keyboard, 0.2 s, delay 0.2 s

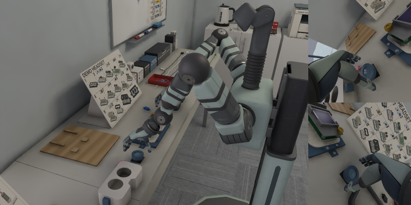R 81 701 1296, 1 100 -1, -99 1 17, 81, tips 13 -6 104, 17 87 105, 3 88 105, -10 87 103. L -46 700 922, -2 100 -1, 98 2 -21, 81, tips 13 9 104, 17 -83 106, 3 -87 105, -11 -87 102. Base. Camera 752, 1 47 88, 100 -3 0

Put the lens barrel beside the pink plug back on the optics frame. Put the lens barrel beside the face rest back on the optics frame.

R> f8 x17 thumb 0 1 0 middle 0 -1 0 ring 0 -3 0 L> f9 x17 thumb 0 -2 0 middle 0 2 0 ring 0 3 0
